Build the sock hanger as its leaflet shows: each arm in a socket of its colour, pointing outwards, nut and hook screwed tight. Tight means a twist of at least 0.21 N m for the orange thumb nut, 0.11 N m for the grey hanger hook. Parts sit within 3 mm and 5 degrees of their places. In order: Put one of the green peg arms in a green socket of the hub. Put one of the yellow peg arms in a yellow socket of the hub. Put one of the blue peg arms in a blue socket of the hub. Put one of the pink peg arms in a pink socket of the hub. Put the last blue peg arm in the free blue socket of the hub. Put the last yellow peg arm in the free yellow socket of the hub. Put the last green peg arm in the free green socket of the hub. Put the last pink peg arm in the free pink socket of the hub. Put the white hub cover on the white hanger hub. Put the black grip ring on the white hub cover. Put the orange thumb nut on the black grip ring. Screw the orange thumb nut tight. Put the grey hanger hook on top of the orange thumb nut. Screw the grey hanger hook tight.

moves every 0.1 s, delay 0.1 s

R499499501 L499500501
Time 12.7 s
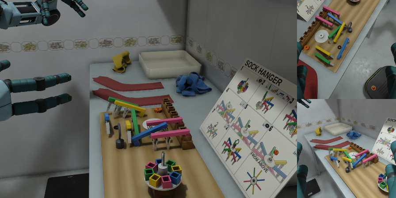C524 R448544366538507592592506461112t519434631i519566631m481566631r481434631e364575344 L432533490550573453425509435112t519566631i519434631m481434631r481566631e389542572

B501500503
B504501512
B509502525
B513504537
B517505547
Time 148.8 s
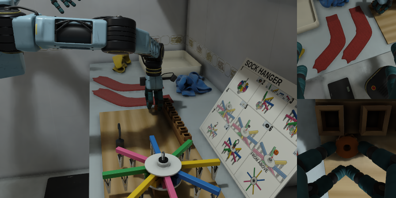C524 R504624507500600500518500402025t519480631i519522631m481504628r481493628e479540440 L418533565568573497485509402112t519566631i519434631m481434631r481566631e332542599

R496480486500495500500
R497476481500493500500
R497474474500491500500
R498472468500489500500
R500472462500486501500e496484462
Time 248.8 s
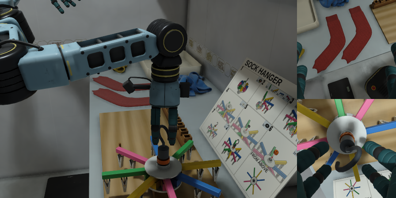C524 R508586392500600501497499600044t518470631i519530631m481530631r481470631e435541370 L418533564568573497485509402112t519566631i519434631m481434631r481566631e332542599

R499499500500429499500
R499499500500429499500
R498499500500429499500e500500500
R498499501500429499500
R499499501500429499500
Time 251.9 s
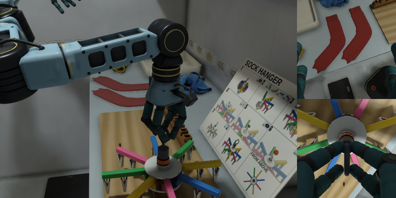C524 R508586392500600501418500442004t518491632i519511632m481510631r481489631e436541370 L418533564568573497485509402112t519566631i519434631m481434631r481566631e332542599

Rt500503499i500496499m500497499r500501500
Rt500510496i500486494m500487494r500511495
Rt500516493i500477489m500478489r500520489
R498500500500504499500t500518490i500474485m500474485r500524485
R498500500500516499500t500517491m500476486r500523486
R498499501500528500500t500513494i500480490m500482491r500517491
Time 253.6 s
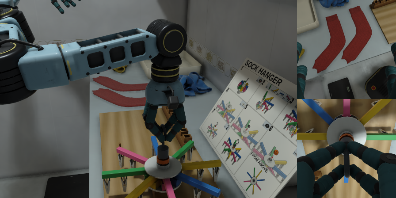C524 R508586392500600500401500486000t518492631i519508630m481508631r481493630e435541370 L418533564568573497485509402112t519566631i519434631m481434631r481566631e332542599

hold
hold
hold
hold
R498499500500505500500
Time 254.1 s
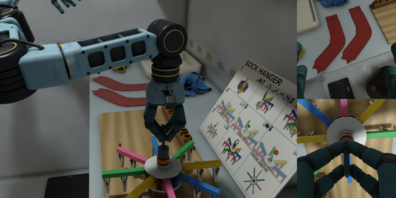C524 R508586392500600500400500492000t518492631i519508630m481508631r481493630e435541370 L418533564568573497485509402112t519566631i519434631m481434631r481566631e332542599

R498499500500509500500
R498499500500509500500
Rm500475485r500517490
hold
Rt500519490i500479488r500515491
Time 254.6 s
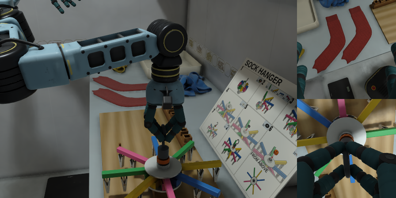C524 R508586392500600500400500499000t518491631i519507630m481509631r481495629e435541370 L418533564568573497485509402112t519566631i519434631m481434631r481566631e332542599

hold
hold
Rt500510496i500490495m500486494r500507497
Rt500496502i500505502m500504502r500497502
Rt500484501i500517502m500516502r500484502
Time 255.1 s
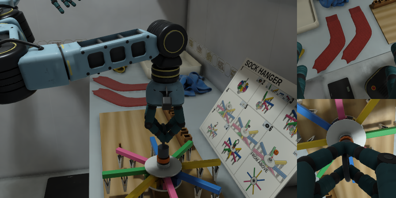C524 R508586392500600500400500501000t519493630i519505629m481506630r481495629e435541369 L418533564568573497485509402112t519566631i519434631m481434631r481566631e332542599

R499499502t500475501i500528502m500527501r500473502
Rt500466499i500534501m500535500r500465501
Rt500474499i500526500m500526499
Rt500486500
Rt500496500m500506500
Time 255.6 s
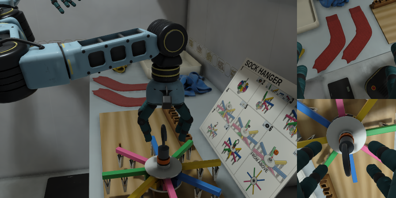C524 R508586392500600500400500501067t519457631i519540631m481541631r481460631e435541370 L418533564568573497485509402112t519566631i519434631m481434631r481566631e332542599

Rm500502500r500497500
Rt500501500
R499496500
R498490500
R497481501500499499500
R493470502499496498500e499503500
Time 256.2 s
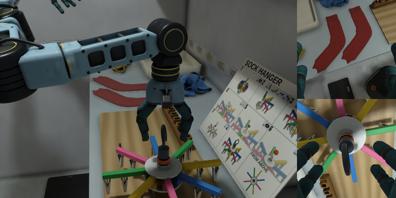C524 R508585392500600500400500501069t519457631i519542631m481543631r481457631e435541370 L418533564568573497485509402112t519566631i519434631m481434631r481566631e332542599

R485463506497489495500e491505497
R474460510495480491500e480500493
R463463514491471487500e465494489
R455466517488465485500e454488487
R455472517487465486500e453484490
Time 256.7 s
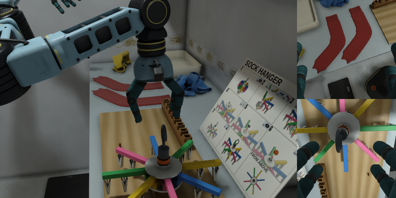C524 R500571395512599495403511478069t519457631i519542631m481543631r481457631e426540367 L418533564568573497485509402112t519566631i519434631m481434631r481566631e332542599

R463479515488471489500e461487493
R475486511491480493500
R486493506495488497500
hold
hold
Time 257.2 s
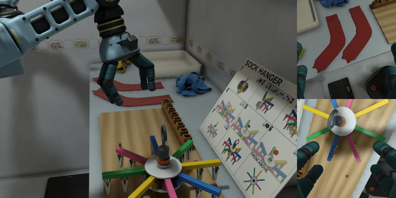C524 R489563400528595488417517446069t519457631i519542631m481543631r481457631e415537365 L418533564568573497485509402112t519566631i519434631m481434631r481566631e332542599

hold
hold
hold
hold
hold
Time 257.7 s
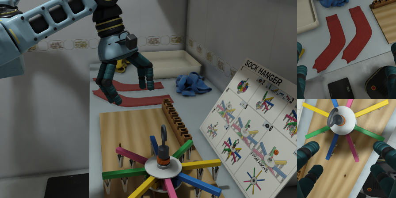C524 R489563400527596488418517445069t519457631i519542631m481543631r481457631e415537365 L418533564568573497485509402112t519566631i519434631m481434631r481566631e332542599

hold
hold
hold
hold
hold
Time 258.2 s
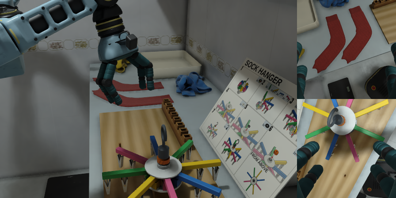C524 R489564400527596489418517445069t519457631i519542631m481543631r481457631e415537365 L418533564568573497485509402112t519566631i519434631m481434631r481566631e332542599

done
